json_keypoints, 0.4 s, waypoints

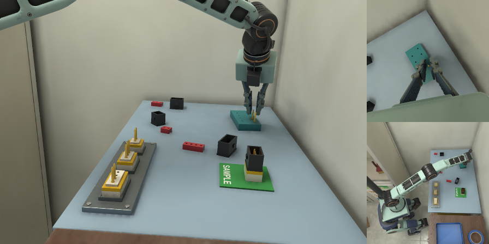R 786 207 58, 31 43 -85, 81 -59 0, 13. Base. Camera 306 -566 301, 31 90 -32, 95 -31 4
{"arm": {"points": [748.8, 156.1, 160.0, 773.2, 216.8, 58.0, 799.8, 197.4, 58.2]}, "base": [0.0, 0.0, 0.000]}

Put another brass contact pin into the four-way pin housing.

{"arm": {"points": [748.8, 156.1, 160.2, 778.3, 212.9, 58.2, 794.5, 201.2, 58.3]}, "base": [-0.1, -0.1, 0.000]}
